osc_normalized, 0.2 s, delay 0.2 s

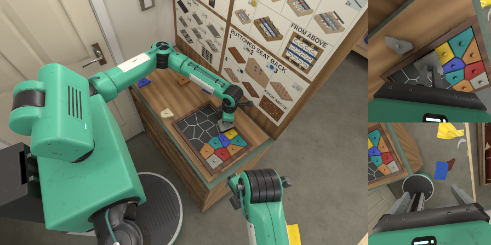R 403 -288 297, 0 0 -100, 0 -100 0, 110. L 613 73 83, 0 0 -100, -55 -84 0, 13. Base. Camera 215 -320 965, 21 47 -86, 90 -44 -2

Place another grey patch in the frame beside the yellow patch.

[0.000, 0.000, 0.000, 0.000, 0.000, 0.000, -1.00, -0.007, 0.000, -0.079, 0.000, 0.000, 0.000, 1.00, 0.000, 0.000, 0.000]
